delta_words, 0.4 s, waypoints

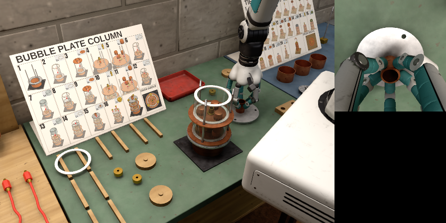R 252 631 900, 0 100 0, -56 0 83, 24, tips 0 -20 146, 19 -6 147, 12 16 147, -12 16 147, -19 -6 146. Base. Camera 679, 0 60 80, 100 0 0

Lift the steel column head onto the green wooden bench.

R left 1 down 4 near 1 tipaway 0 close 15t500513493i481506489m487484489r515485489l517505490 B500500500
